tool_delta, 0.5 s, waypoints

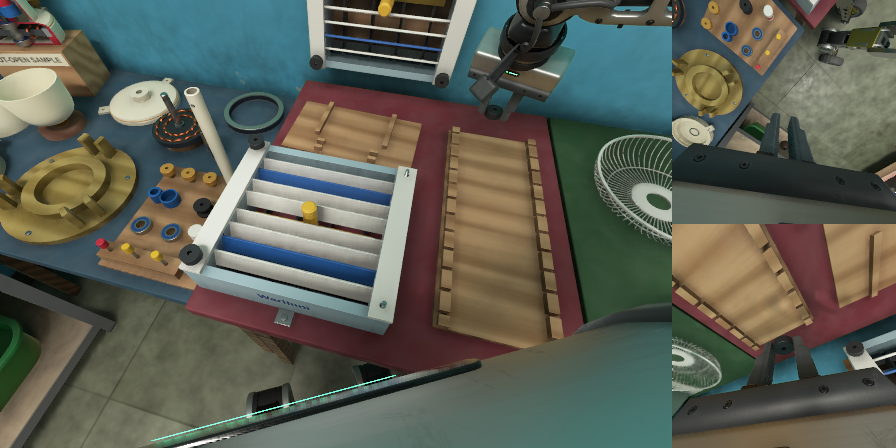R 267 318 433, 19 94 29, -83 0 55, 26. L -409 163 143, 0 100 0, 23 0 -97, 13. Base. Head -13 57. Camera 440, 0 84 54, 100 0 0

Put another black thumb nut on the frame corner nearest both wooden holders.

R608546458500501500474 L500500500 B500500500
